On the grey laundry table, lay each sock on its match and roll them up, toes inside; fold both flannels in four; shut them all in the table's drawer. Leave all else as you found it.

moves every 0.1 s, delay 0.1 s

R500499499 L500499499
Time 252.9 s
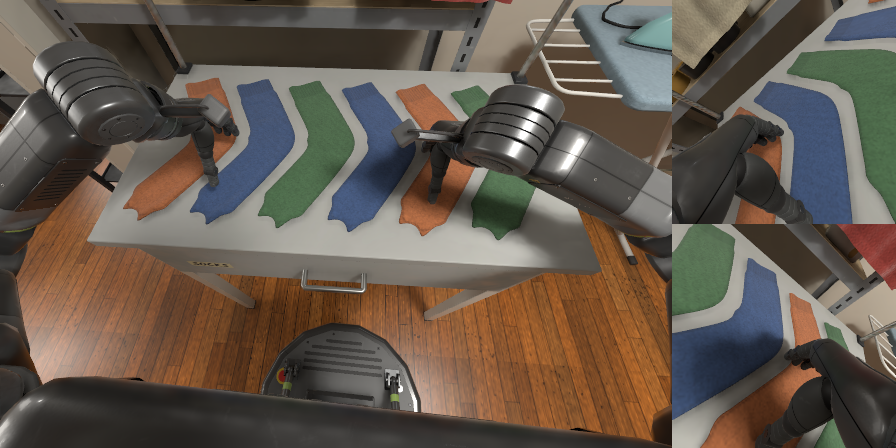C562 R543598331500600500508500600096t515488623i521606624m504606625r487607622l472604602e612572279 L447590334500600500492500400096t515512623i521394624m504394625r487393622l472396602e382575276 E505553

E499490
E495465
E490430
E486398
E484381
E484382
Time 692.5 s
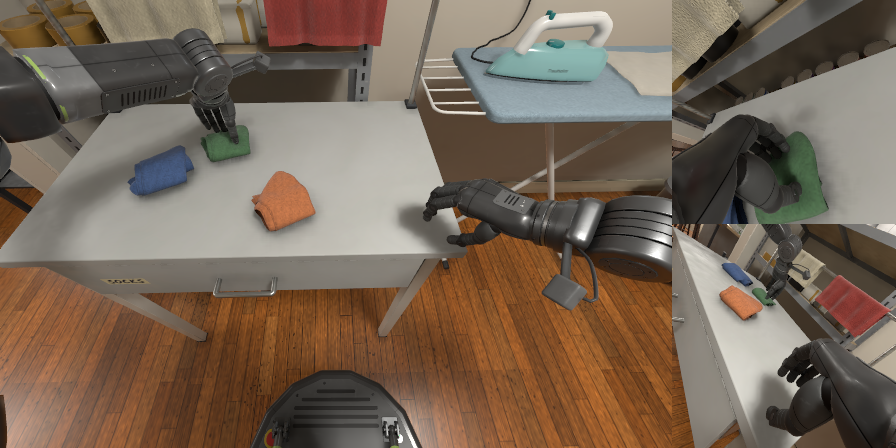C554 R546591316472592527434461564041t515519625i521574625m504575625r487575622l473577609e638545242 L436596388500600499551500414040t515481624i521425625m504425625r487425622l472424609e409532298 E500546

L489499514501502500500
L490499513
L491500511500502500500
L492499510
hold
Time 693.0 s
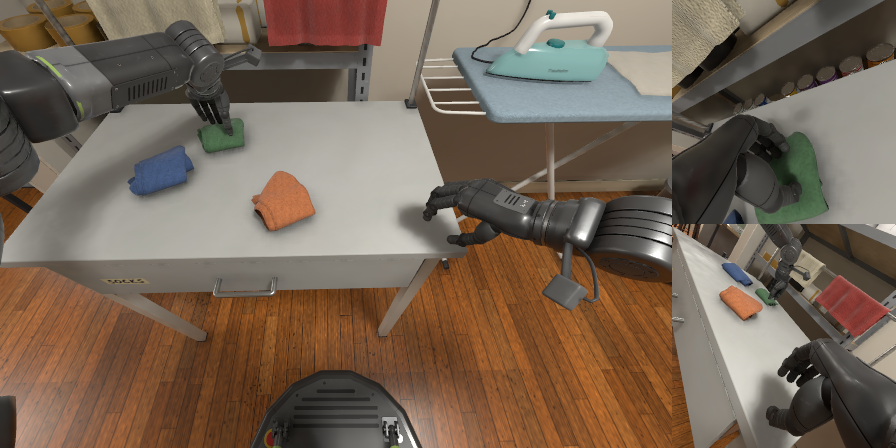C554 R546591316472592527434461564041t515519625i521574625m504575625r487575622l473577609e638545242 L431596395500600499548500412040t515481624i521425625m504425625r487425622l472424609e412535301 E500546

hold
hold
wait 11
L499498499t500501500i500499500m500499500r500499500l500498500
L499495500500500499500
L499491501499500499500
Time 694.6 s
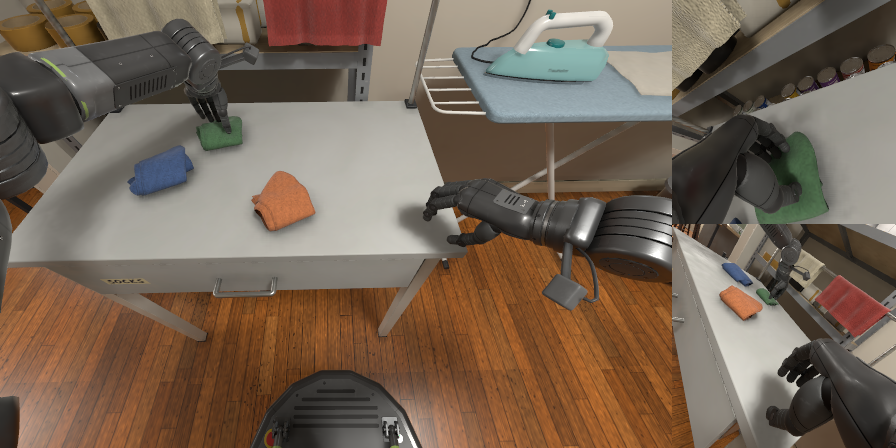C554 R546591316472592527434461564041t515519625i521574625m504575625r487575622l473577609e638545242 L430596396500600500547500412041t515481624i521425625m504425625r487425622l472423609e413536301 E500546

L498490502498499499500
L497491503497499499500
L496494506497499498500
L493497508496499498500
L492500511496499497500
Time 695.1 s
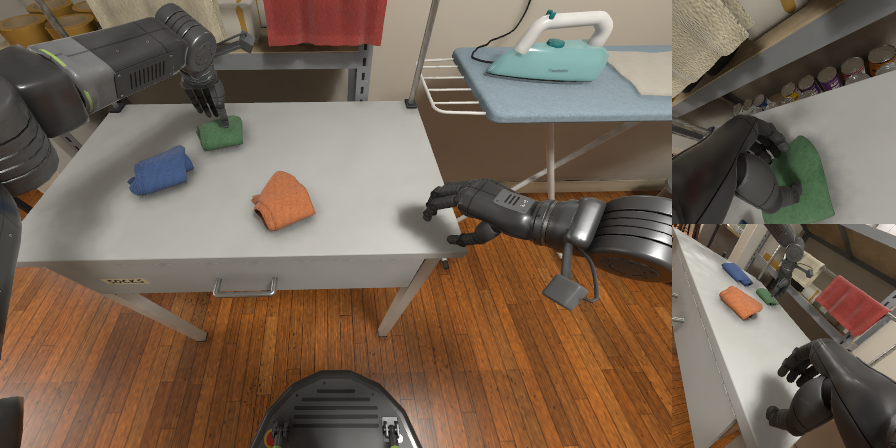C554 R546591316472592527434461564041t515519625i521574625m504575625r487575622l473577609e638545242 L429593398502600496548496413042t515482624i521424625m504425625r487424622l472422609e416536302 E500546

L491501512496499497500
L492503510496499498500
L495504505497499499500
L498506501
L498508499
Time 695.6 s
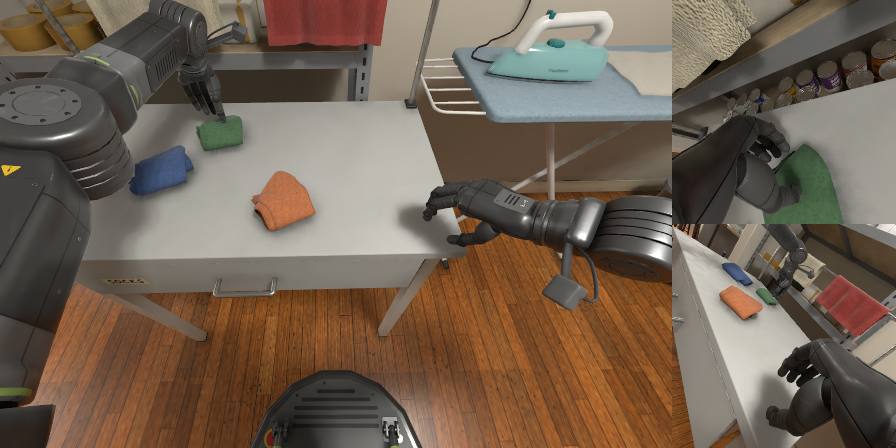C554 R546591316472592527434461564041t515519625i521574625m504575625r487575622l473577609e638545241 L426594403506599489549488414042t515482624i521424625m504425625r487424622l472422609e431543307 E500546

L498509498
L498509498
L499505499
hold
hold
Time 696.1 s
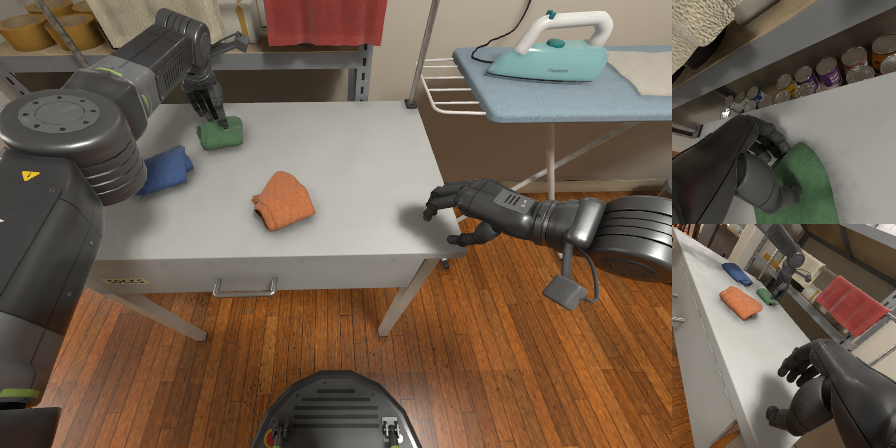C554 R546591316472592527434461564041t515519625i521574625m504575625r487575622l473577609e638545241 L426598403506599489550488414042t515482624i521424625m504425625r487424622l472422609e432545307 E500546

L499499498
hold
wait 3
Lt500500501
L500499498
hold
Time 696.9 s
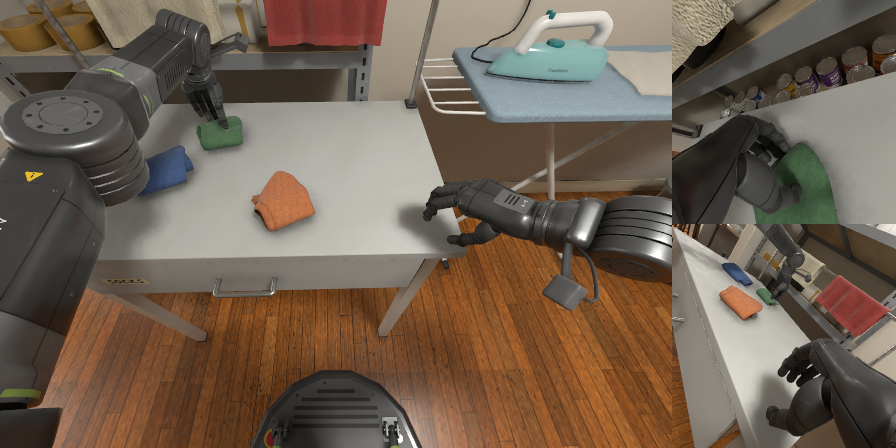C554 R546591316472592527434461564041t515519625i521574625m504575625r487575622l473577609e638545242 L426598403506599489550488414043t515482624i521424625m504425625r487424622l472422609e432545307 E500546

hold
Lt501500500
L499500498
hold
hold
Lt500500499
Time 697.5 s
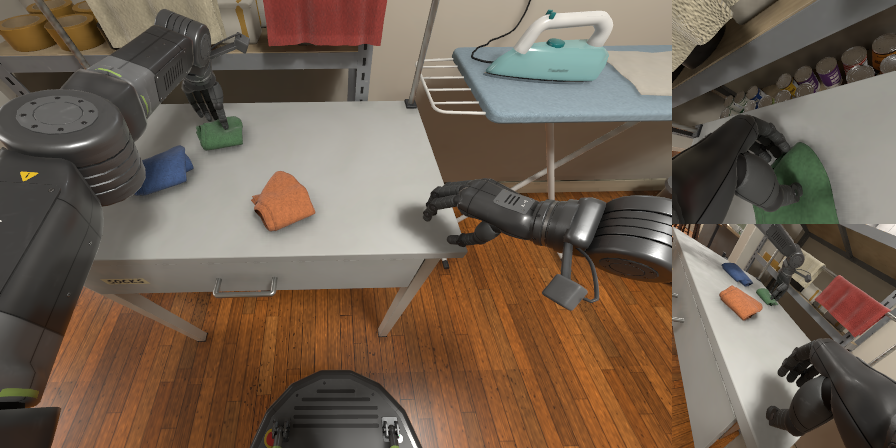C554 R546591316472592527434461564041t515519625i521574625m504575625r487575622l473577609e638545242 L426599403506599489550488414042t515482625i521424625m504425625r487424622l472422609e431545307 E500546

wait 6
Lr500501500l500502500
L500499498t500496500i500504500m500505500r500505500l500506500
L500499497
L500498496i500504500m500505500r500505500l501506500
L500498496t500496500i500504500m500505500r500505500l501505500
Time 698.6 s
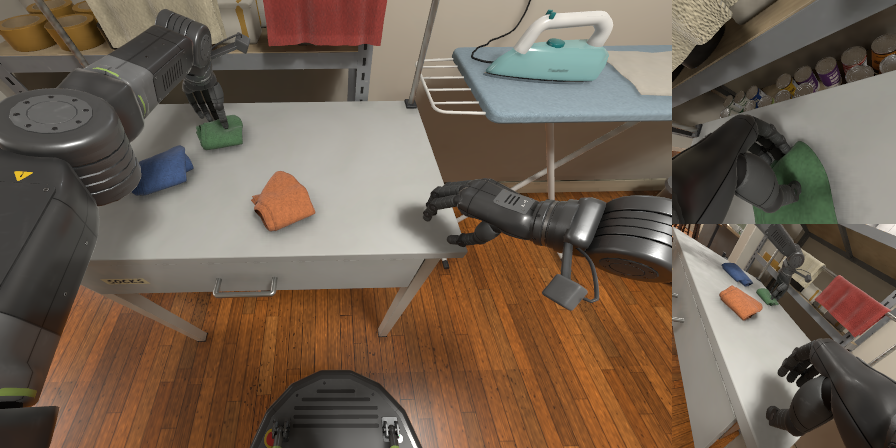C554 R546591316472592527434461564041t515519625i521574625m504575625r487575622l473577609e638545242 L426599402506599489550488414036t515479624i521428625m504429625r487429622l472427609e430545307 E500546

Li500504500m500505500r500505500l500505500
L500499497t500497500i500504500m500505500r500505500l500505500
L500499496t500496500i500504500m500505500r500505500l500505500
L500499496i500504500m500505500r500505500l500505500
L500499496t500496500i500504500m500505500r500505500l500505500
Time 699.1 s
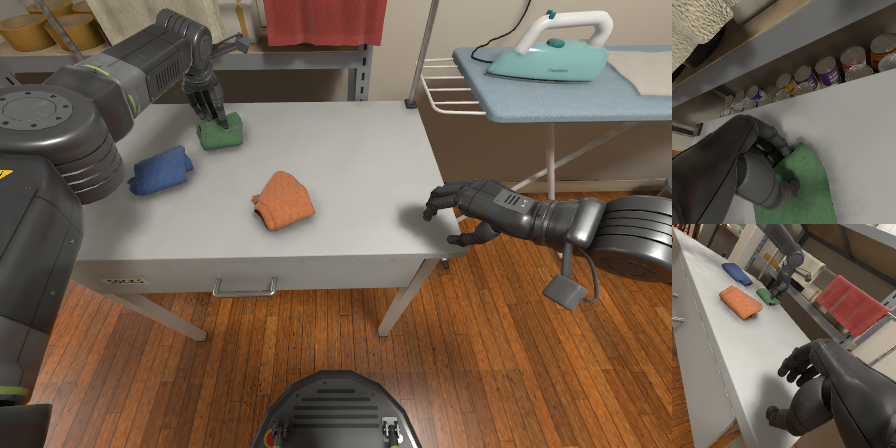C554 R546591316472592527434461564041t515519625i521574625m504575625r487575622l473577609e638545241 L427598401506599489550488414025t515475624i521434625m504437625r487437622l472436609e427543306 E500546

L501499497t500496500i500504500m500505500r500505500l500505500
L501499497t500495500i500504500m500505500r500505500l500505500
L500499497t500495500i500504500m500505500r500505500l500505500
L500499497t500495500i500505500m500505500r500505500l500505500
L500499496t500495500i500505500m500506500r500506500l500505500
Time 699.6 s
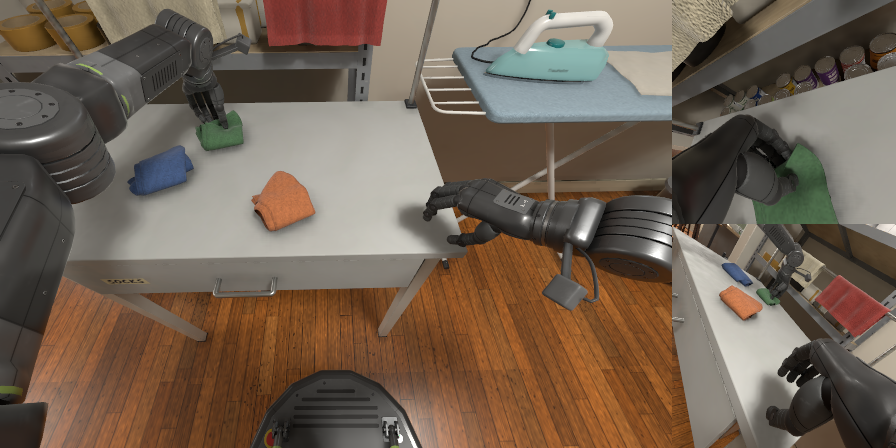C554 R546591316472592527434461564041t515519625i521574625m504575625r487575622l473577609e638545242 L427598400506599489550488414013t515469624i521440625m504444626r487444622l472444609e424543306 E500546

L501499496t500494500i500505500m500506500r500506500l500505500
Lt500494500i500505500m500506499r500506500l501505500
L501499497t500492500i500506500m500507499
L501499497t500496499i500507499
Li500508498
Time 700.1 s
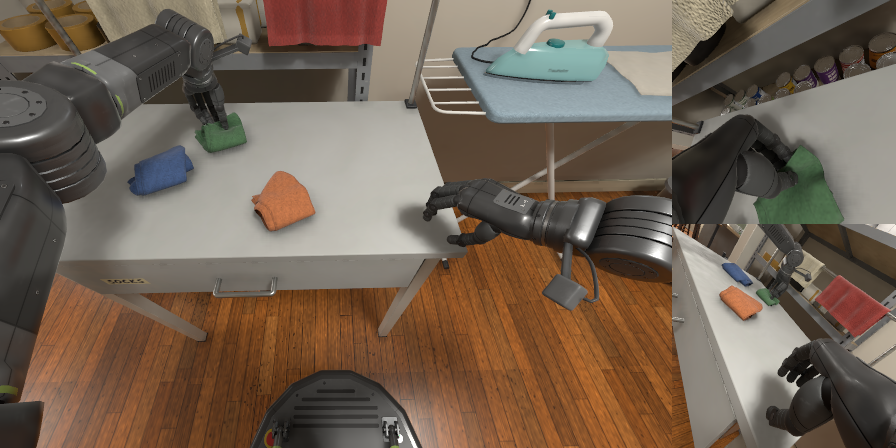C554 R546591316472592527434461564041t515519625i521574625m504575625r487575622l473577609e638545242 L428598399506599489550488414005t515467626i521445627m504449627r487452622l473451609e422542305 E500546

Lt501485496i499507498m501506497
Lt503471490i498512495m501508495
Lt505459482i498518491m501512493
Lt506458480i498520490m501513492
Lt506459480
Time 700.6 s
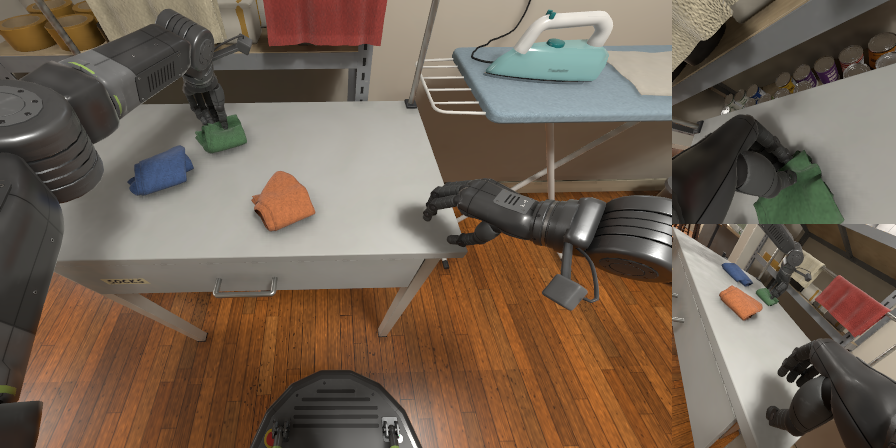C554 R546591316472592527434461564041t515519625i521574625m504575625r487575622l473577609e638545242 L428598399506599489550488414002t514465625i520448626m502449627r487453622l473451609e422541305 E500546

hold
Lm499515492
hold
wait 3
L500494498502501500500
L500489497503502501500e490489496
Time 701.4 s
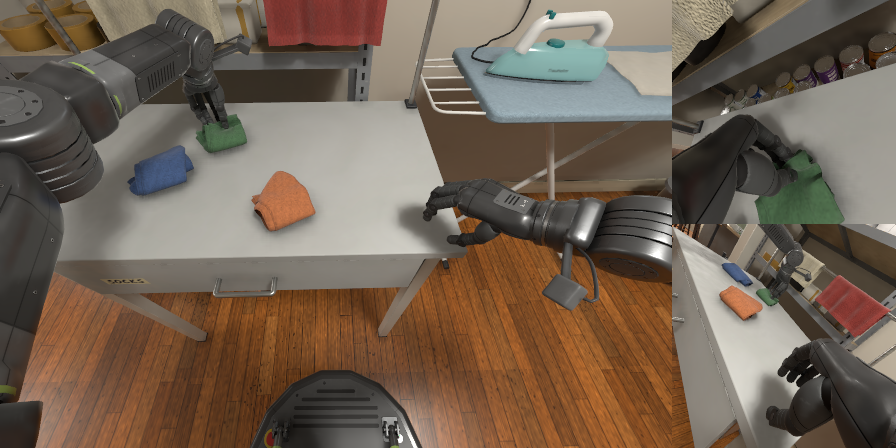C554 R546591316472592527434461564041t515519625i521574625m504575625r487575622l473577609e638545242 L428598399506599489550488414001t516464625i522447626m508448628r487453622l473451609e422541305 E500546

L500484496505502502500
L501482495506502503500
L501481494507502503500
L501482493506503503500
L502484492506504503500
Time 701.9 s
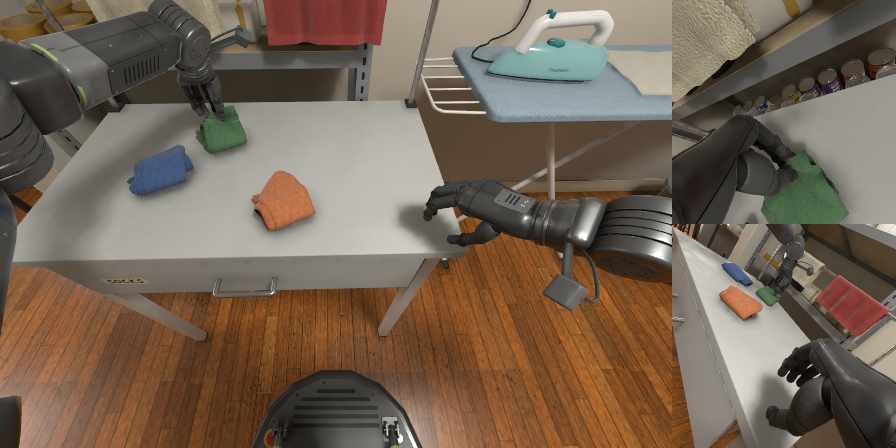C554 R546591316472592527434461564041t515519625i521574625m504575625r487575622l473577609e638545241 L428591398501600498547498412001t516464625i522447626m508447628r487453622l473451609e415535302 E500546

L503485491507504504500
L504487487508505503500
L505487485508506503500
L506488482507507502500
L508490479507507503500e481488485
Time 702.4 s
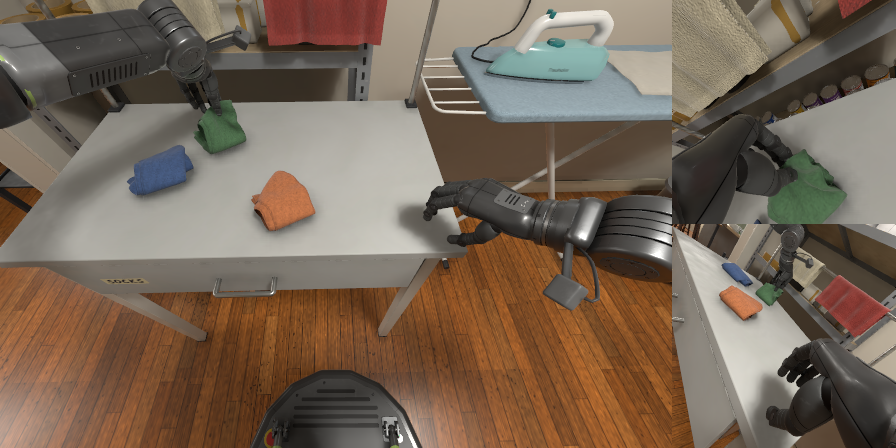C554 R546591316472592527434461564041t515519625i521574625m504575625r487575622l473577609e638545241 L430584393496599510539511409001t516464625i522447626m508447628r487453622l473451609e406529296 E500546

L509492477507507503500e481489484
L510493477507508503500e482492485
L509496477507508502500e481496485
L509499478507508501500
L509503479507508501500
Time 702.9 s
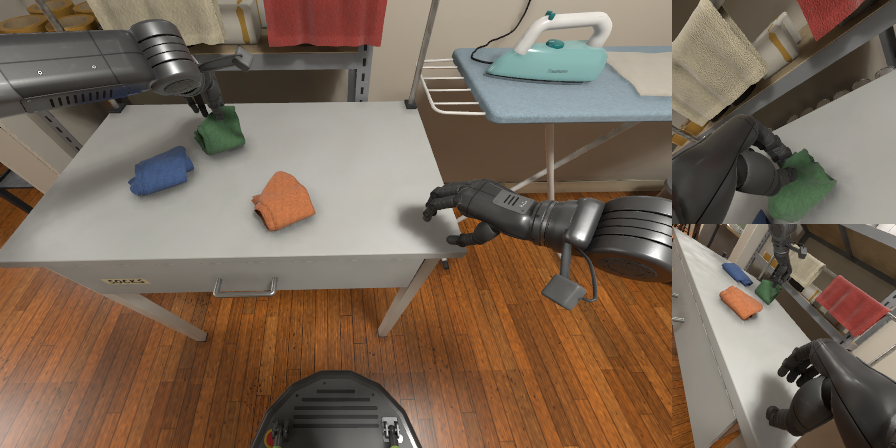C554 R546592316472592527434461564041t515519625i521574625m504575625r487575622l473577609e638545242 L435582383493597523527524407001t516463625i522447626m508447628r487453622l473451609e397525289 E500546

L509505479507509501500
L508508480507509501500
L508510480507508501500
L507511481507508501500
L507511482506508501500
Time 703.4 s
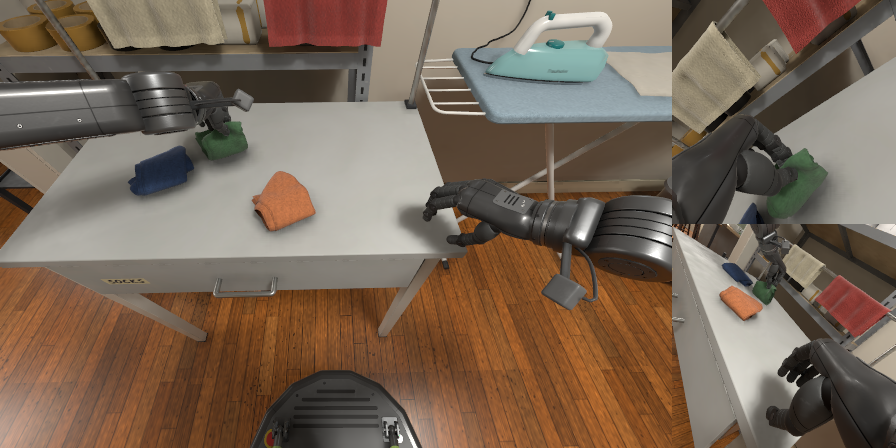C554 R546592316472592527434461564041t515519625i521574625m504575625r487575622l473577609e638545242 L440585375496594535513535407001t517463625i522447626m508447628r487453622l473451609e389528283 E500546

L507511483505508501500e490509492
L506513485505507500500e491510493
L506513486504507500500e491510493
L504514487503506500500e492512494
L505514489503506500500e493511495
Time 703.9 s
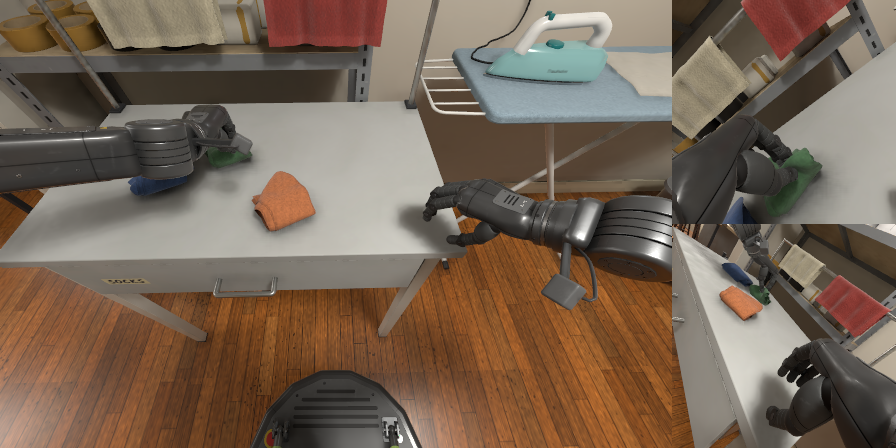C554 R546592316472592527434461564041t515519625i521574625m504575625r487575622l473577609e638545242 L443591368499590543501543410001t517463625i522447626m508447628r487453622l473451609e384533279 E500546

L504514490503506500500e495510496
L503513491503505500500
L502510492502504500500
L501507494
hold
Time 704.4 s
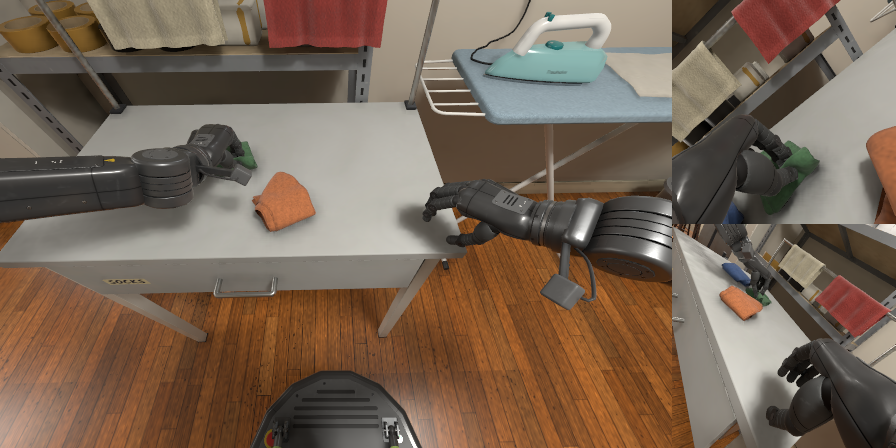C554 R546592316472592527434461564041t515519625i521574625m504575625r487575622l473577609e638545242 L445598364503589546494547412001t517463625i522447626m508447628r487453622l473451609e381539277 E500546

hold
hold
hold
L500499500
L500500501
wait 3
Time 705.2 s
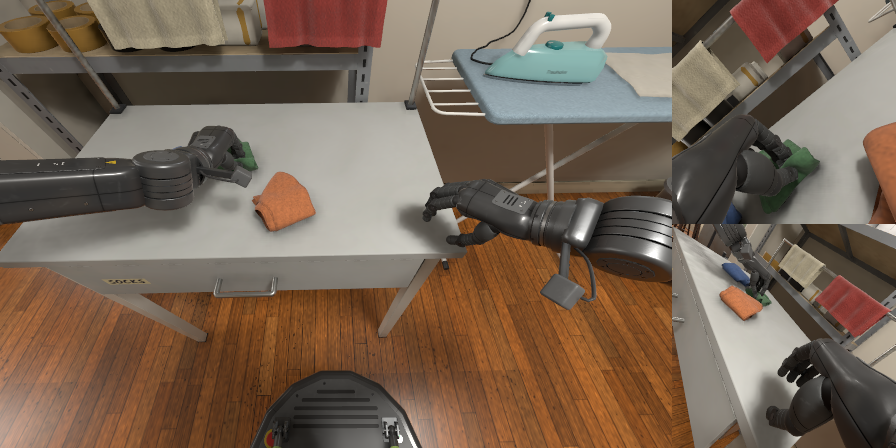C554 R546592316472592527434461564041t515519625i521574625m504575625r487575622l473577609e638545242 L445599364503589546494546412001t517463625i522447626m508447628r487453622l473451609e381539277 E500546

hold
L500500498499500500500t503462481l499500500
L500501498497499500500t501474488i498512494m497507494r500493501l498493501
L501501497495498500500t499499497i499491500m497491498r499481501l498482502
L500499497493497500500t498517499i499481499m497482497r498472501l500476500
L500496497492497501500t499522500i499481499m498479499r501482499
L500493498492498501500t499519500i499485498m499485499l501492499
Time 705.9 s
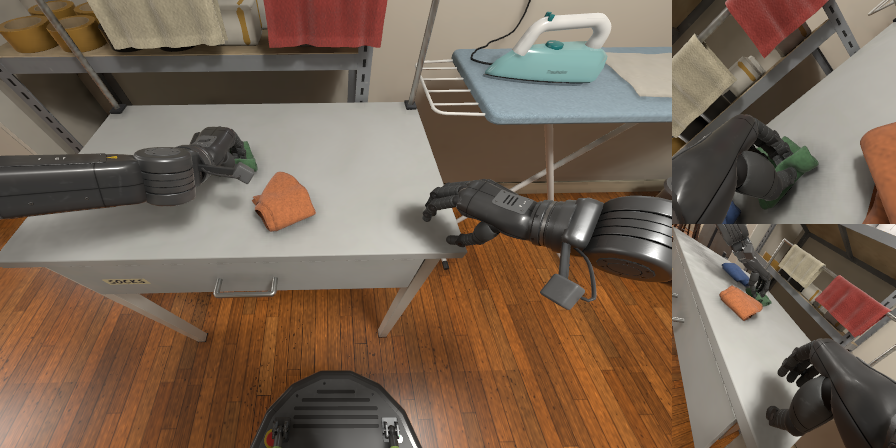C554 R546592316472592527434461564041t515519625i521574625m504575625r487575622l473577609e638545242 L445599363502591541496541409013t516465624i522437626m505438626r486435623l471434611e382538278 E500546

L501493500492498501500t500507500i500494500m500494500r502496499l501494499
L500492503491498500500i500499500
L500492506491498500500m500501500r500498500
L501491507491498500500i500501500e511481507
L501491507491498500500t500499500
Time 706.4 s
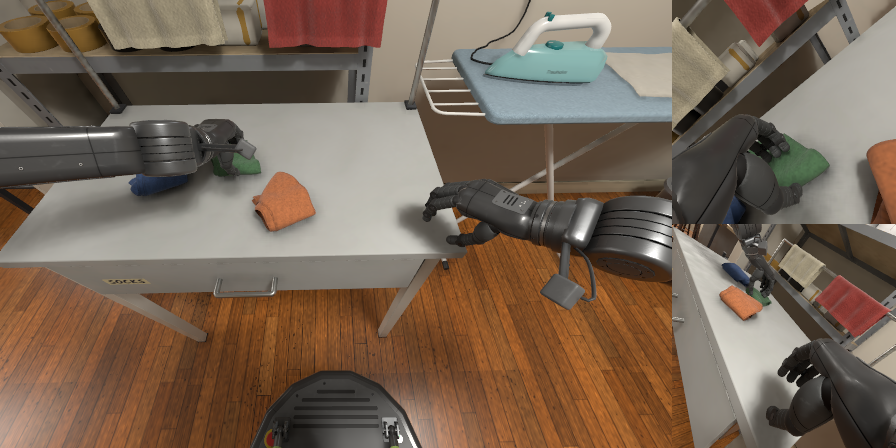C554 R546592316472592527434461564041t515519625i521574625m504575625r487575622l473577609e638545242 L445597364500596528499528404043t515482624i521424625m504424625r488424622l472422609e385531280 E500546

L501490506491497500500
L500490506491497500500
L500490507492497500500
L500491508493498500500
L500491509493498500500
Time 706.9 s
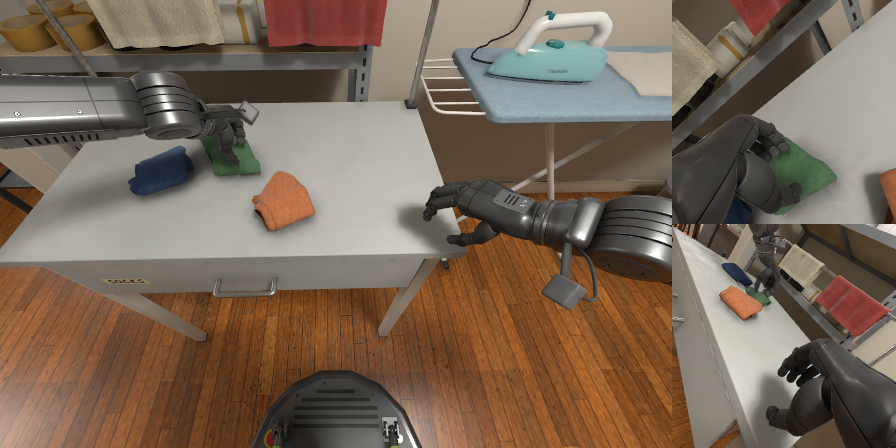C554 R546591316472592527434461564041t515519625i521574625m504575625r487575622l473577609e638545242 L446593367499599513504513401042t515482624i521425625m504425625r488424622l472422609e391524284 E500546

L500492510494498500500
L501493510495498499500
L500496506
hold
hold
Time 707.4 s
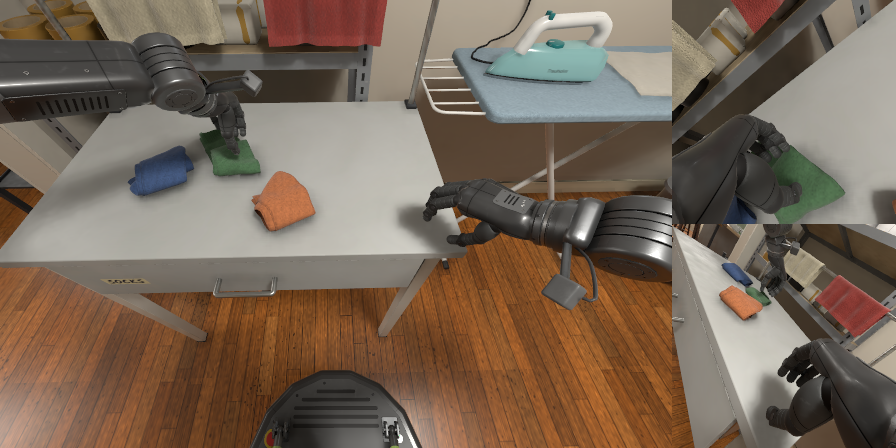C554 R546592316472592527434461564041t515519625i521574625m504575625r487575622l473577609e638545242 L446590371500600503507503400042t515482624i521425625m504425625r488424622l472422609e396523287 E500546

hold
hold
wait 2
L500499498
hold
hold
